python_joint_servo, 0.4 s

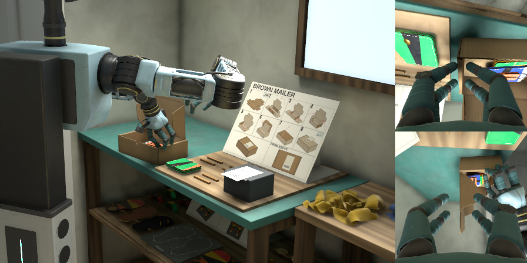R joints 58 75 -57 103 108 -58 -134, 528 -267 1073, 36 57 -73, -87 48 -6, 43, tips 18 -29 131, 19 30 131, -19 30 131, -19 -30 131. L joints 67 -6 -87 73 50 -72 -31, 471 -165 929, 31 -22 -92, 41 91 -8, 14, tips 18 16 130, 19 -14 130, -19 -14 130, -19 15 130. Torso joints 771. Base. Camera -1336 -968 1561, 90 34 -28, 35 -93 2
right.servo_j([1.006, 1.305, -0.991, 1.792, 1.877, -1.015, -2.335])
right.gripper.move(0.043)
right.move_thumb(0.018, -0.029, 0.131)
right.move_index(0.019, 0.030, 0.131)
right.move_middle(-0.019, 0.030, 0.131)
right.move_ring(-0.019, -0.030, 0.131)
left.servo_j([1.166, -0.107, -1.524, 1.279, 0.874, -1.263, -0.544])
left.gripper.move(0.014)
left.move_thumb(0.018, 0.016, 0.130)
left.move_index(0.019, -0.014, 0.130)
left.move_middle(-0.019, -0.014, 0.130)
left.move_ring(-0.019, 0.015, 0.130)
torso.move(0.771)
base.move(0.000, 0.000, 0.000)

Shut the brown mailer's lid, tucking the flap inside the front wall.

right.servo_j([1.266, 1.093, -1.044, 1.831, 1.504, -1.369, -2.004])
right.gripper.move(0.034)
right.move_thumb(0.018, -0.024, 0.130)
right.move_index(0.019, 0.022, 0.130)
right.move_middle(-0.019, 0.022, 0.130)
right.move_ring(-0.019, -0.023, 0.130)
left.servo_j([1.136, 0.238, -1.366, 1.555, 1.039, -1.228, -0.552])
left.gripper.move(0.013)
left.move_thumb(0.018, 0.016, 0.131)
left.move_index(0.019, -0.012, 0.129)
left.move_middle(-0.019, -0.011, 0.129)
left.move_ring(-0.019, 0.013, 0.129)
